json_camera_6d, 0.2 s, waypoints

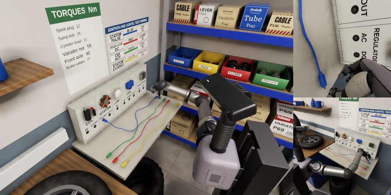R 74 -35 1407, 28 42 86, -86 -29 42, 14, tips 13 21 104, 13 58 105, 5 37 63, -8 34 55. Base. Camera 810, 1 -83 -56
{"arm": {"position": [0.074, -0.035, 1.407], "rotation": [-0.427, 0.859, -0.282, -0.860, -0.289, 0.421], "gripper": 0.014, "thumb": [0.013, 0.021, 0.104], "index": [0.013, 0.058, 0.105], "middle": [0.005, 0.037, 0.063], "ring": [-0.008, 0.034, 0.055]}, "base": [0.000, 0.000, 0.000]}

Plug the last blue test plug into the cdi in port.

{"arm": {"position": [0.074, -0.028, 1.414], "rotation": [-0.434, 0.857, -0.279, -0.855, -0.293, 0.427], "gripper": 0.014, "thumb": [0.013, 0.020, 0.104], "index": [0.013, 0.058, 0.105], "middle": [0.005, 0.037, 0.063], "ring": [-0.008, 0.034, 0.055]}, "base": [0.000, 0.000, 0.000]}
